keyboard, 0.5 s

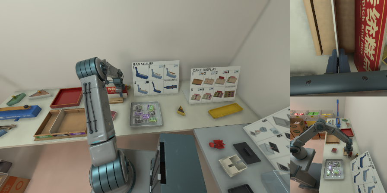R -210 672 672, 0 100 3, -10 -3 99, 2. Base. Head -86 46. Camera 723, 0 72 70, 100 0 0

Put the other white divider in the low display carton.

> d1 r52 s1 x2
